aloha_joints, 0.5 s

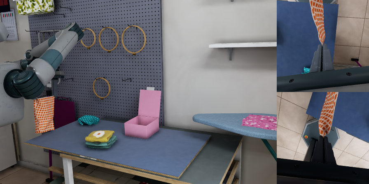R joints 123 -2 -104 110 127 -67 82, 370 112 319, -13 -3 -99, 28 -96 -1, 2. L joints 91 34 -80 96 103 -103 -103, 583 164 288, -19 -5 -98, -22 98 -1, 1. Torso joints 654. Base. Camera -739 -1284 657, 85 49 -20, 49 -87 -4
[1.591, 0.594, -1.395, 1.674, 1.799, -1.794, -1.799, 0.01, 2.154, -0.029, -1.824, 1.923, 2.211, -1.168, 1.425, 0.01, 0.654, 0.000, 0.000, 0.000]

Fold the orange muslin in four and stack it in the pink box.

[1.664, 0.588, -1.463, 1.760, 1.785, -1.749, -1.898, 0.00, 2.179, -0.103, -1.852, 1.905, 2.245, -1.077, 1.659, 0.00, 0.653, 0.000, 0.000, 0.000]
